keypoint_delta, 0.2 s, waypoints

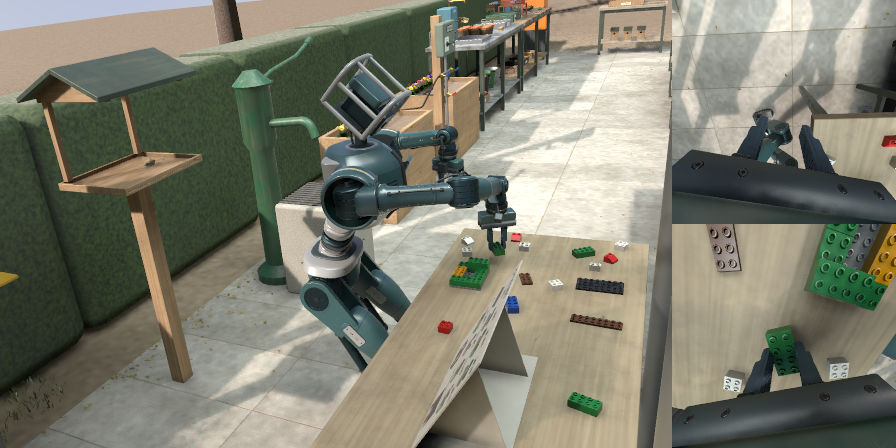R 440 859 1793, 1 100 0, -100 1 -6, 31. L 348 784 2169, -1 100 0, 75 1 -67, 45. Base. Camera 917, -4 38 93, 99 10 0

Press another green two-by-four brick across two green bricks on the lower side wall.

R471477460467501503530500496 L500500500 B500500500
